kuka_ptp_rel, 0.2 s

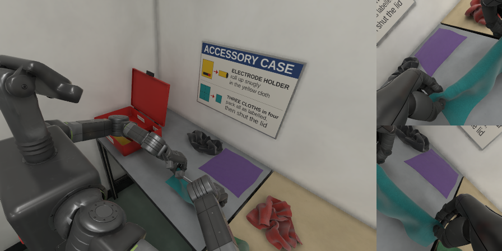R joints 65 80 -68 136 53 -69 58, 384 -285 920, -2 0 -100, 100 5 -2, 0, tips 15 44 122, 21 57 125, 4 58 124, -12 54 122, -27 56 109. L joints 74 8 -79 109 40 -96 74, 406 -90 919, -3 1 -100, -95 30 3, 0, tips 17 -46 121, 22 -59 125, 4 -56 124, -12 -54 121, -28 -56 109. Torso joints 275. Base. Camera -5 -482 1559, 64 54 -55, 67 -74 5

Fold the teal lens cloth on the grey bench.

R: PTP_REL {A1 0.38, A2 -1.62, A3 0.23, A4 -2.79, A5 1.87, A6 -0.40, A7 -1.87}
L: PTP_REL {A1 0.06, A2 -0.37, A3 0.54, A4 -2.82, A5 1.18, A6 1.21, A7 -1.87}
